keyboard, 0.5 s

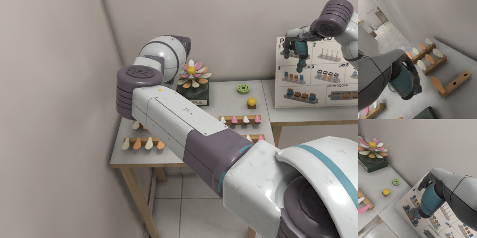R 357 679 901, 0 100 0, -25 0 97, 46, tips 22 12 153, 22 103 155, 8 54 93. L -137 836 881, -8 99 12, 26 -9 96, 0, tips 24 -43 133, 27 -72 135, 9 -56 78. Base. Camera 928, -8 72 69, 99 11 0

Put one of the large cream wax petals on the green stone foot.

R> x1 L> d50 r5 s37 i2 q43 j2 x1
